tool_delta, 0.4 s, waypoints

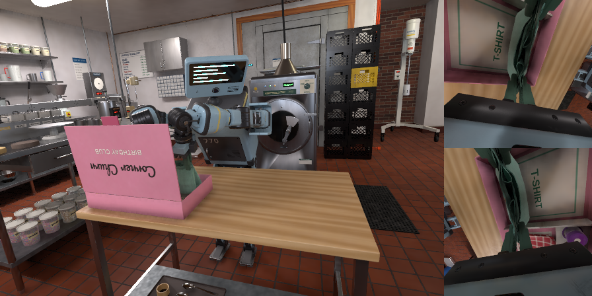R -268 296 988, 19 95 24, -31 29 -90, 8. L -156 296 949, 1 95 31, 32 -30 90, 7. Base. Camera 436, -2 24 97, 100 7 0

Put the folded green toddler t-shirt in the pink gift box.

R497562535470500498499 L496437534530500502499 B500500500
